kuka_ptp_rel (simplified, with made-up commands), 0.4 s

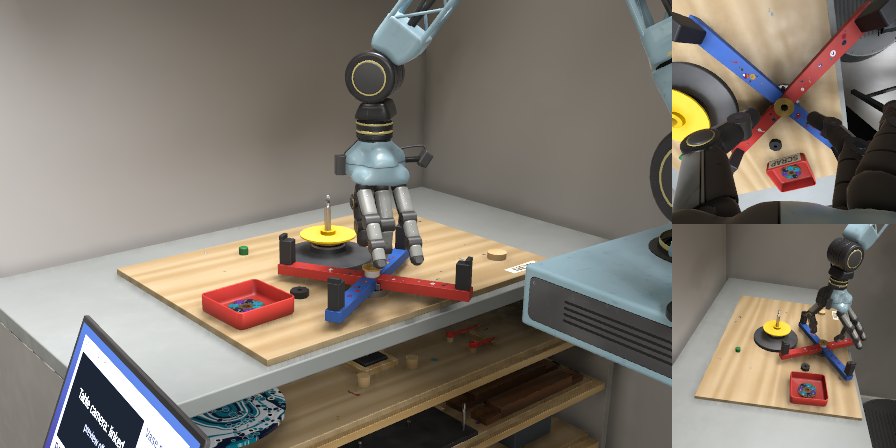R joints 7 26 29 123 -21 36 -123, 563 163 99, 0 0 -100, -94 34 0, 64, tips 0 -45 176, 30 125 157, 0 42 178, -30 124 157. Torso joints 534. Camera -523 1038 559, 77 -57 -29, -59 -81 0

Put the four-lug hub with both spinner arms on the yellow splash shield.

PTP_REL {A1 -2.66, A2 3.99, A3 -3.11, A4 0.67, A5 -3.44, A6 -4.44, A7 3.64}
GRIP(63.6)
SET_thumb({thumb_x 0.0, thumb_y 1.9, thumb_z -0.2})
